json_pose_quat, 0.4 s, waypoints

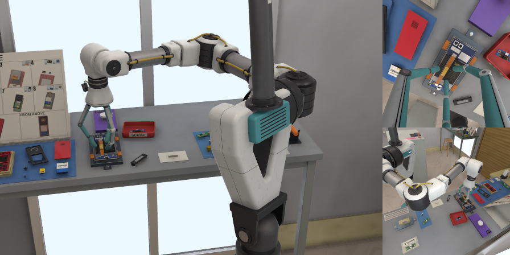R 591 56 36, 0 0 -100, -57 -82 0, 39, tips 0 -26 200, 22 13 199, -22 13 199. Base. Camera -672 978 901, 61 -64 -46, -72 -69 0
{"arm": {"position": [0.591, 0.056, 0.036], "rotation": [0.002, -0.954, 0.300, -0.001], "gripper": 0.039, "thumb": [0.000, -0.026, 0.200], "index": [0.022, 0.013, 0.199], "middle": [-0.022, 0.013, 0.199]}, "base": [0.000, 0.000, 0.000]}

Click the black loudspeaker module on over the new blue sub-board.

{"arm": {"position": [0.572, 0.048, 0.057], "rotation": [-0.001, -0.931, 0.366, 0.002], "index": [0.022, 0.013, 0.200], "middle": [-0.022, 0.013, 0.200]}}
